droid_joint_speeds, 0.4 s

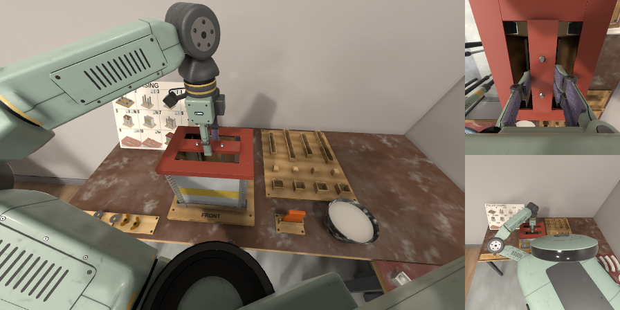R joints -60 116 60 119 52 101 -138, 556 -58 234, -1 0 -100, 93 -37 0, 39. Torso joints 611. Base. Head -17 47. Camera 232 -24 529, 65 -20 -73, -30 -95 0

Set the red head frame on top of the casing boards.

[-0.01, -0.02, 0.04, 0.06, 0.03, -0.05, -0.01, 0.78, 0.000, 0.000, 0.000, 0.000, 0.00, 0.00]
